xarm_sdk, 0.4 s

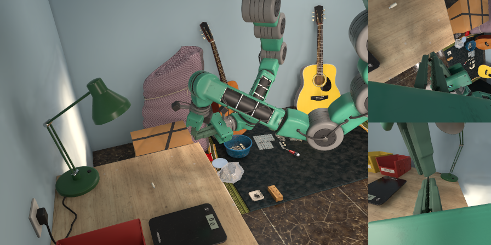R 357 -144 1054, 100 3 1, 2 -93 38, 3. L 350 -138 1071, 2 -38 -93, -75 -62 23, 10. Base. Camera 757 773 1721, -32 -79 -52, -90 43 -9
right.set_servo_cartesian([356.9, -143.6, 1054.5, 88.6, -68.0, 93.0])
right.set_gripper_position(29)
left.set_servo_cartesian([350.4, -137.5, 1070.9, 165.8, -17.1, -46.1])
left.set_gripper_position(82)
base.move(0.0, 0.0, 0.0)

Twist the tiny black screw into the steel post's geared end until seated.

right.set_servo_cartesian([357.0, -143.5, 1054.5, 88.6, -68.0, 93.0])
right.set_gripper_position(4)
left.set_servo_cartesian([350.5, -137.4, 1070.1, 157.7, 1.0, 5.7])
base.move(0.1, 0.2, 0.0)
